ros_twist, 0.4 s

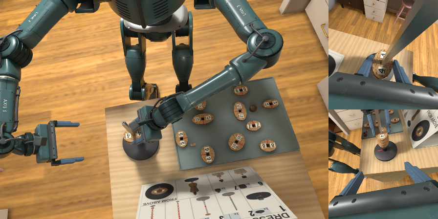R 563 -209 185, -21 67 -71, 96 30 0, 110. L 523 -27 147, 17 -66 -73, -97 -25 0, 52. Base. Camera 694 152 900, -33 -10 -94, -4 100 -9

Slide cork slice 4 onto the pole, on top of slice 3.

right_twist: {linear: {x: 0.000, y: 0.000, z: 0.000}, angular: {x: 0.00, y: 0.00, z: 0.00}}
right_gripper: {position: 0.110}
left_twist: {linear: {x: 0.000, y: 0.000, z: -0.001}, angular: {x: 0.00, y: 0.00, z: 0.02}}
left_gripper: {position: 0.079}
cmd_vel: {linear: {x: 0.000, y: 0.000}, angular: {z: 0.000}}
